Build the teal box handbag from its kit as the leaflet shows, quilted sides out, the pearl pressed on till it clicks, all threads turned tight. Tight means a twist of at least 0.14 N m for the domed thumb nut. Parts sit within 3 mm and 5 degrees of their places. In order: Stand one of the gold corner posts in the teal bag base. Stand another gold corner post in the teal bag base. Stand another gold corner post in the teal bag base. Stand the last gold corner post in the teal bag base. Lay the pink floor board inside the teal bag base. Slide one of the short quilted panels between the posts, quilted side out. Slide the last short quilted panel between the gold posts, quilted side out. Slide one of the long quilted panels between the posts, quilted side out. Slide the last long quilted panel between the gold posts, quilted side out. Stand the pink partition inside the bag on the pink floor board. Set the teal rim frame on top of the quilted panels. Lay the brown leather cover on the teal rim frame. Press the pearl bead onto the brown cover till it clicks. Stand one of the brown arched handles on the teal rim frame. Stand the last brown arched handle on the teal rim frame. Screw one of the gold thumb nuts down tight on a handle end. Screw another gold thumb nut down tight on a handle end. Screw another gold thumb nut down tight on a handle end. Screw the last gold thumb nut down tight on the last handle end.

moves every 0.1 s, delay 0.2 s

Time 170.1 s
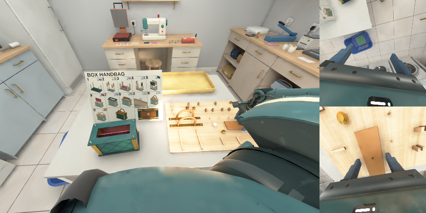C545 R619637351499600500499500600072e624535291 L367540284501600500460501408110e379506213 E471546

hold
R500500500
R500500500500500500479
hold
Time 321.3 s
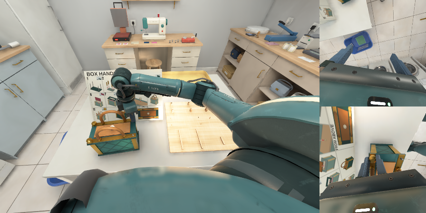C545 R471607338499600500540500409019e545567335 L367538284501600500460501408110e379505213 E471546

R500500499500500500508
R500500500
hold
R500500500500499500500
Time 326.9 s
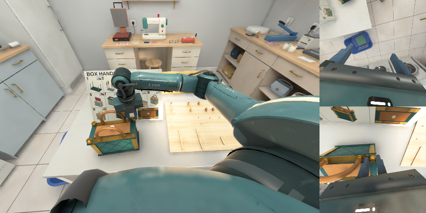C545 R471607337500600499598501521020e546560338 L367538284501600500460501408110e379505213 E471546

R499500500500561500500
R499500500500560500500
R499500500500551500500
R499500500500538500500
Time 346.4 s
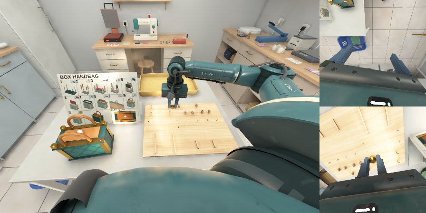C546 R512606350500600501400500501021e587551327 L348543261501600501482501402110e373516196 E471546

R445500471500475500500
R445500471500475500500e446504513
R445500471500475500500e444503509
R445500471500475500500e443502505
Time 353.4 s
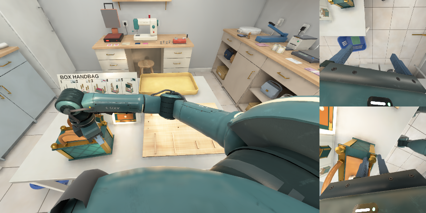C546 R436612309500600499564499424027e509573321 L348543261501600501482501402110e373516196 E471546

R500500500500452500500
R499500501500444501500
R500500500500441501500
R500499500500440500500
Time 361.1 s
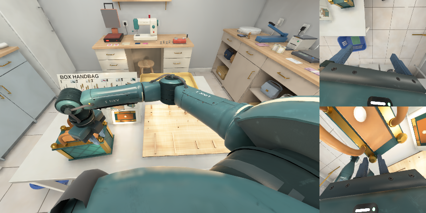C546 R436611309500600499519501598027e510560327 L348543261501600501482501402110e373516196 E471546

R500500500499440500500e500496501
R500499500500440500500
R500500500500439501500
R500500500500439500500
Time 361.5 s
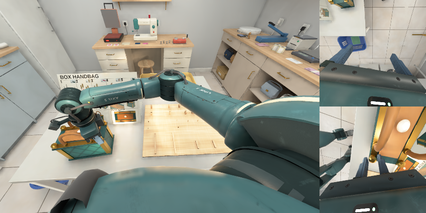C546 R436611309500600499436501577027e509557328 L348543261501600501482501402110e373516196 E471546

R500500500500439500500
R500499500500439500500
R500500500499439500500
R500500500499439500500
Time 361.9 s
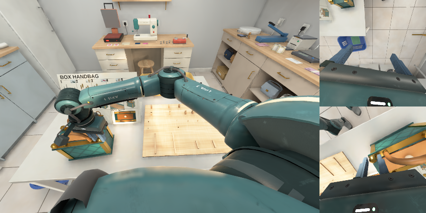C546 R436611309500600500400500499027e509554328 L348543261501600501482501402110e373516196 E471546

R500500500500441500500
R500499500500451500500
R500500500500465500473
R500500500500481500500
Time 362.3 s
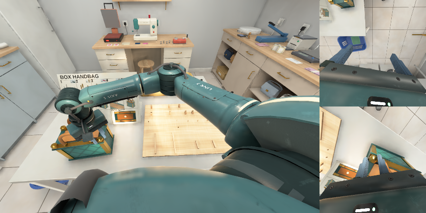C546 R436611309500600499437499422027e509551329 L348543261501600501482501402110e373516196 E471546

hold
hold
R500500500500502500500
R500500500500512500500
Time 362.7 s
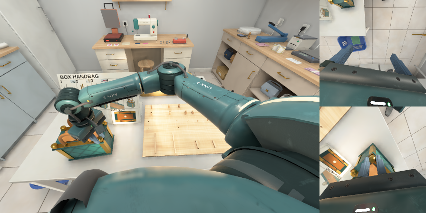C546 R436611309500600499466499406020e509550329 L348543261501600501482501402110e373516196 E471546

R500500500500526500500
R500500500500542500500e500507499
R500500500500554500500
R500500500500560500500
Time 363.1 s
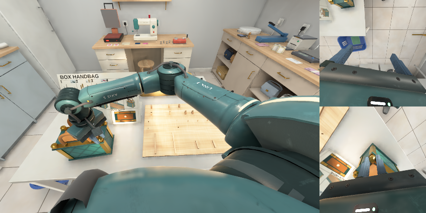C546 R436611309500600499455499410019e509551329 L348543261501600501482501402110e373516196 E471546

R500500500500561500500
R500500500500561499500
R500500500500561499500
R500500500500561499500
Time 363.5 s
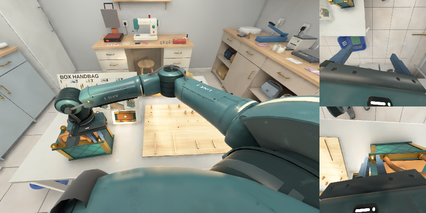C546 R436611309500600499402500479019e509553328 L348543261501600501482501402110e373516196 E471546

R501500500500561499500
R501500500500561499500
R501500500500561499500e499510497
R501500500500561499500
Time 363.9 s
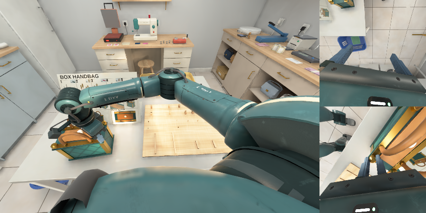C546 R436611309500600499422501562019e509555328 L348543261501600501482501402110e373516196 E471546

R501500500500561499500
R501500500500561499500
R501500500500561499500
R501500500500561499500
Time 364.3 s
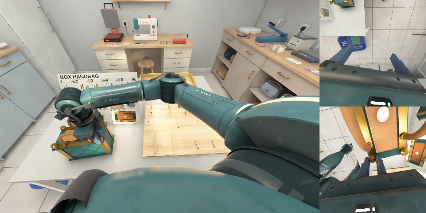C546 R436611309500600499499501600019e510559327 L348543261501600501482501402110e373516196 E471546

R500500500500561499500
R500501500500561499500
R500501499500561499500e499513494
R500500499500561499500
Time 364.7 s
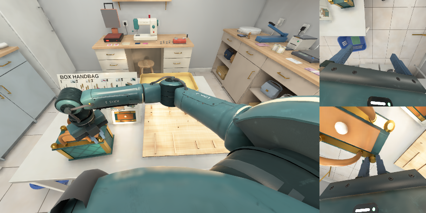C546 R436611309500600499577501564019e510563326 L348543261501600501482501402110e373516196 E471546

R500500499500561499500
R500500499500561499500
R500500499500559499500
R500500499500548499500
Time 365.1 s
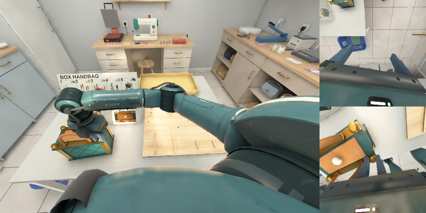C546 R436611309500600499598500480019e510568324 L348543261501600501482501402110e373516196 E471546

R500500499500535500500
R500500500500519500500
R500500500500507500500
hold
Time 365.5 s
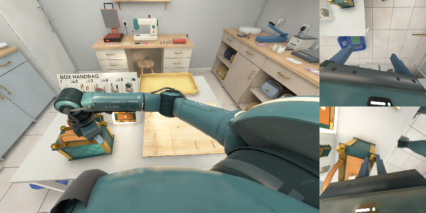C546 R436611309500600499561499421019e509571322 L348543261501600501482501402110e373516195 E471546

hold
R500500500500500500510
R500500500500500500508
hold
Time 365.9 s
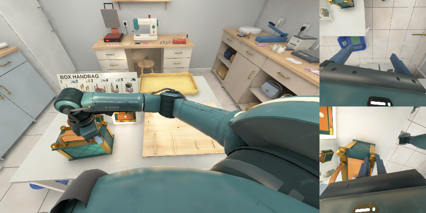C546 R436611309500600499556499417019e509572322 L348543261501600501482501402110e373516196 E471546

hold
R500500500500498500500
R500500500500487500500
R500500500500474500500
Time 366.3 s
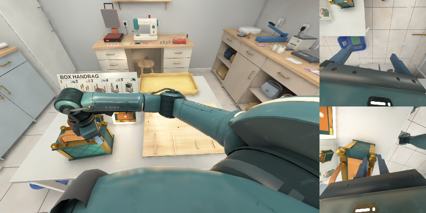C546 R436611309500600499556499417027e509572322 L348543261501600501482501402110e373516196 E471546

R500500500500459500500
R500500501500446500500
R500500500499440500500
R500500500499439500500e501492504
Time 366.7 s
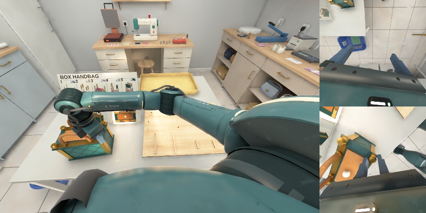C546 R436611309500600499587499451027e509569323 L348543261501600501482501402110e373516196 E471546

R500500500500440501500
R500500500500439501500
R500500500500439500500
R500500500500439500500
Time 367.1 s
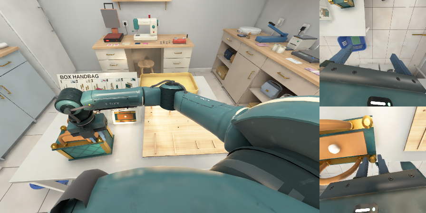C546 R436611309500600499593501536027e510565325 L348543261501600501482501402110e373516196 E471546

R500500500500439500500
R501500500500439500500
R500499501499439500500
R500500500499439500500
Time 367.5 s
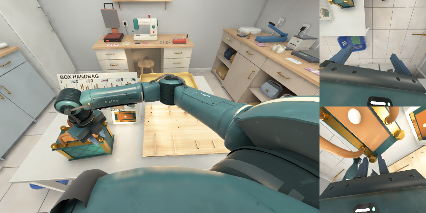C546 R436611309500600499530501595027e509560327 L348543261501600501482501402110e373516196 E471546

R500500500500439501500
R500500500500439501500e501495502
R500499501500440500500
R500500500499439500500
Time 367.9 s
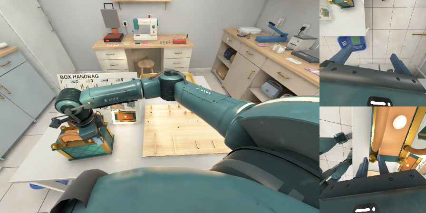C546 R436611309500600499445501583027e509557328 L348543261501600501482501402110e373516196 E471546

R500500499499439500500
R500500500500439500500
R500499500500439500500
R500500500500439500500
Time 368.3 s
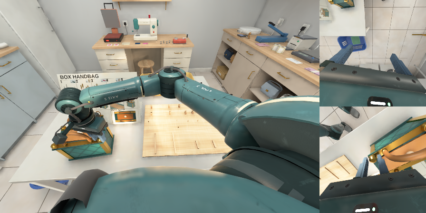C546 R437611309500600499401500510027e509554328 L348543261501600501482501402110e373516196 E471546

R500500500500439500500
R500500500499441500500
R500500500499452500500
R500500500500465500473
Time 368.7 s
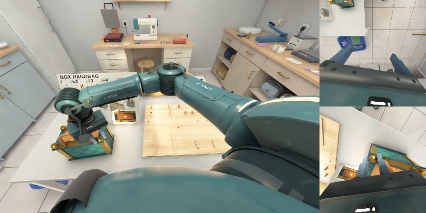C546 R436611309500600499430500429027e509551329 L348543261501600501482501402110e373516196 E471546

R500500500500480500500
hold
hold
R500500501500503500500
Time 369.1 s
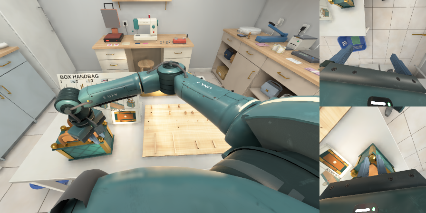C546 R436611309500600499467499406021e509550329 L348543261501600501482501402110e373516196 E471546

R500500501500513500500e502505500
R500500501500526500500
R500500500500541500500
R500500500500554500500
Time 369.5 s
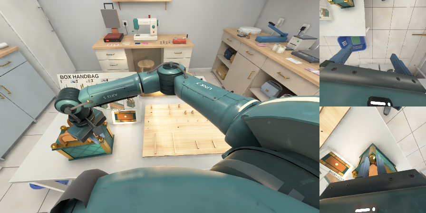C546 R436611309500600499455499411020e509551329 L348543261501600501482501402110e373516196 E471546

R500500500501560500500
R500500501501561500500
R500500501500560499500
R500500501500561499500
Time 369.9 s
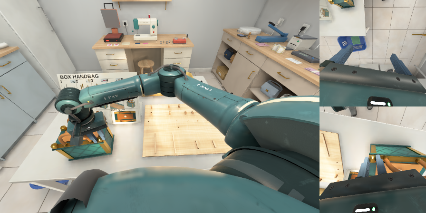C546 R436611309500600499405500468020e509553329 L348543261501600501482501402110e373516196 E471546

R500500500500561500500
R500500500500561500500
R500500500500561500500
R500500500500561499500e500510497
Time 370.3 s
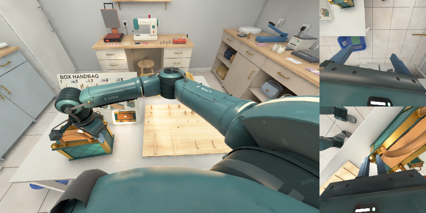C546 R436611309500600499415501553020e509555328 L348543261501600501482501402110e373516196 E471546

R500500500500561499500
R500500499500561499500
R500500499501561500500
R500500499501560500500
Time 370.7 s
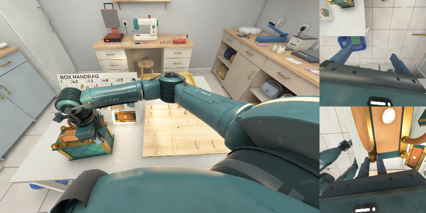C546 R436611309500600499488501599020e509558327 L348543261501600501482501402110e373516196 E471546

R500500499500560500500
R500500499500561500500
R500500499500561499500
R500500499500561499500
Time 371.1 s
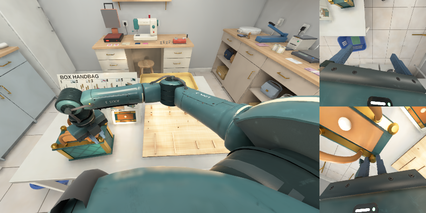C546 R436611309500600499569501572020e510562326 L348543261501600501482501402110e373516196 E471546

R500500499500561500500e500513495
R500500500500561500500
R500500500500561500500
R500500500500559500500
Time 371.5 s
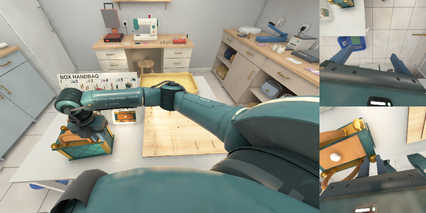C546 R436611309500600499600500492020e510566325 L348543261501600501482501402110e373516196 E471546

R500500500500548500500
R500500500500535500500
R500500500500519500500
R500500500500507500500
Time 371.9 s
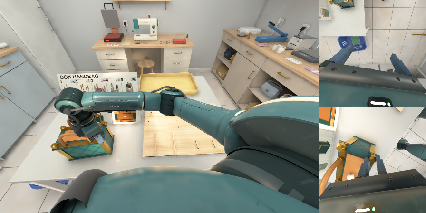C546 R436611309500600499566500425020e509570323 L348543261501600501482501402110e373516196 E471546

hold
hold
R500500500500500500510
R500500500500500500507
hold
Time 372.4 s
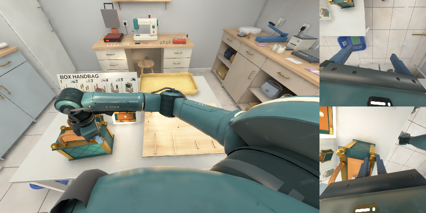C546 R436611309500600499557500418020e509571322 L348543261501600501482501402110e373516196 E471546

hold
R500500500500498500500
R500500500500488500500
R500500500500474500500
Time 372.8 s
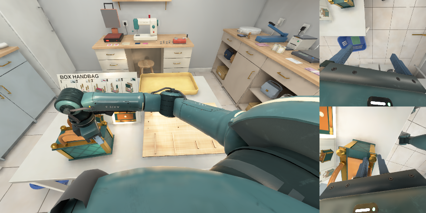C546 R436611309500600499557500418027e509571322 L348543261501600501482501402110e373516196 E471546

R500500500500458500500
R500500500500446500500
R500499500500441500500
R500500500500439500500e500491504
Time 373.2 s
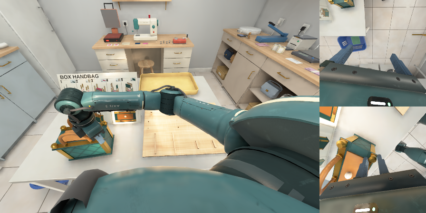C546 R436611309500600499582500443027e509569323 L348543261501600501482501402110e373516196 E471546

R500500500499439500500
R500500500499439500500
R500499500500439500500
R500500500500439500500
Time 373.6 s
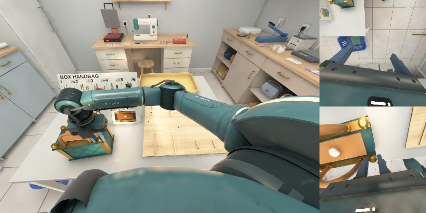C546 R436611309500600499596500527027e509564325 L348543261501600501482501402110e373516196 E471546

R500500501500440501500
R500500501499439501500
R500499500499439500500
R500500500500439500500
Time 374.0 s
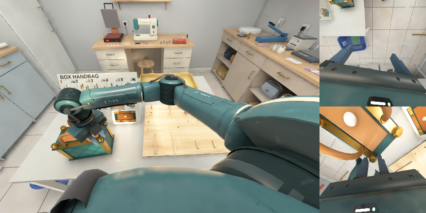C546 R436611309500600499540501592027e509560327 L348543261501600501482501402110e373516196 E471546

R500500500500439501500
R500500500500439500500e501497501
R500499500500439500500
R500500499499439500500
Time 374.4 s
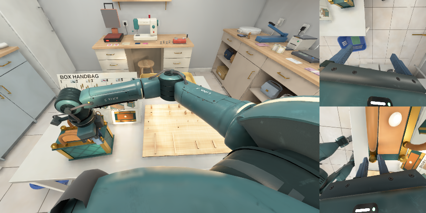C546 R436611309500600499454501589027e509556328 L348543261501600501482501402110e373516196 E471546

R500500500499439500500
R500500500500439500500
R500500500500439501500
R500500500500439501500
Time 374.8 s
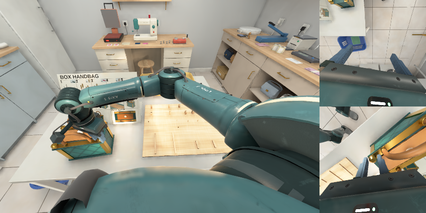C546 R436611309500600499402501520027e509554328 L348543261501600501482501402110e373516196 E471546

R500500501500439500500
R500499500500441500500
R500499499500452500500
R500500500500465500473
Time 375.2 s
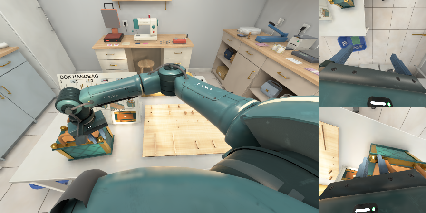C546 R436611309500600499423500436027e509551329 L348543261501600501482501402110e373516196 E471546

R500500500500481500500
hold
R500500500500499500500
R500500500500502500500
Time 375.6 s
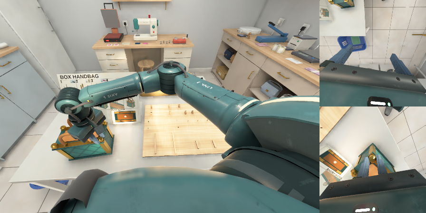C546 R436611309500600499466499406021e509550329 L348543261501600501482501402110e373516196 E471546

R500500500500511500500
R500500500500523499500
R500500500500538499500
R500500500500549500500
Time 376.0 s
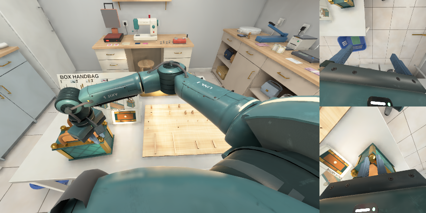C546 R436611309500600499461499408021e509550329 L348543261501600501482501402110e373516196 E471546

R500500500500554500500e501508499
R500500500500555500500
R500500500500555499500
R500500500500555499500
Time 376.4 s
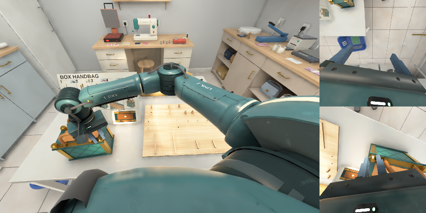C546 R436611309500600499413499450021e509552329 L348543261501600501482501402110e373516196 E471546

R500500500501555499500
R500500500501556499500
R500500500500555499500
R500500500500555500500
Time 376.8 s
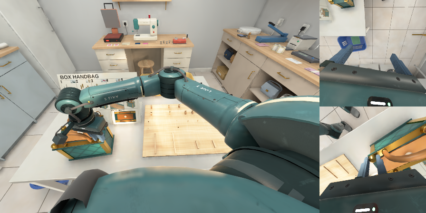C546 R436611309500600499404500528021e509554328 L348543261501600501482501402110e373516196 E471546

R500500500500555500500
R500501500500556500500
R500501500500555500500
R500501500500555500500
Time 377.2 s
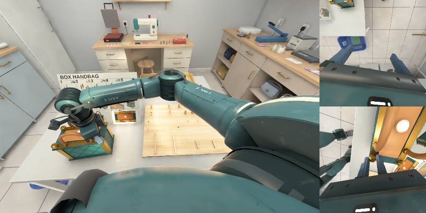C546 R436611309500600499454501589021e509556328 L348543261501600501482501402110e373516196 E471546

R500501500500555499500e500510497
R500501500500555499500
R500501500500555500500
R500501500501554500500
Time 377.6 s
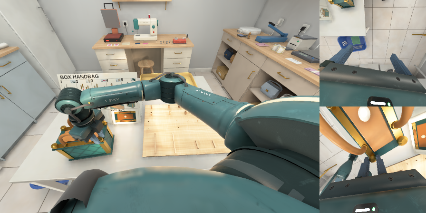C546 R436611309500600499532501595021e510560327 L348543261501600501482501402110e373516196 E471546

R500501500500545500500
R500501500500532499500
R500501500500517499500
R500500500500506500500
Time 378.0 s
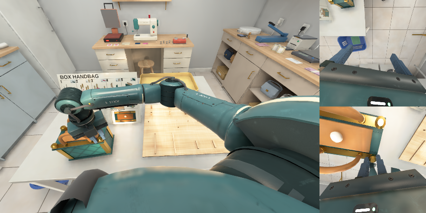C546 R436611309500600499588501548021e510563326 L348543261501600501482501402110e373516196 E471546

hold
hold
R500500500500506500500
R500500500500512500500
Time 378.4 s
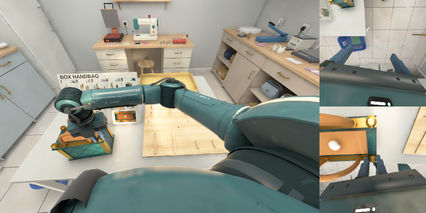C546 R436611309500600499594501534021e510563326 L348543261501600501482501402110e373516196 E471546

R500500500500518500500
R500500500500522500500
R500500500500525500500
R500500500500525500500
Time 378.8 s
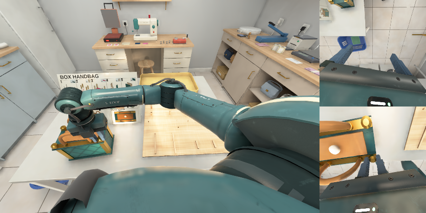C546 R436611309500600499598500519021e510564326 L348543261501600501482501402110e373516196 E471546

R500500500500521499500
R500500500500515499500
R500500500500509500500
hold
